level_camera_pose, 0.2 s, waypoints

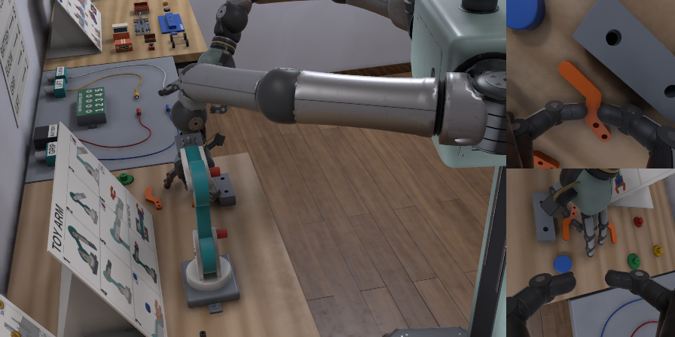R -148 714 1411, -32 74 -60, -89 -45 -8, 27, tips 0 -23 129, 23 99 132, 0 21 131, -23 103 129. L -163 872 1281, 0 99 14, 73 10 -68, 8, tips 0 15 129, 23 -89 140, 0 -10 130, -23 -88 140. Base. Camera 876, -2 53 85, 100 4 0
R463678603468574440411455492027t500500500i500500500m500500500r500500500 L459718570500599514573510432008t500500500i500500500m500500500r500500500 B500500500

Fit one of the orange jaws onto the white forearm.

R463679603468574440411455492027i500505495r500501499 L459718570500599514573510432000t500483489i500505503m500526481r500507504
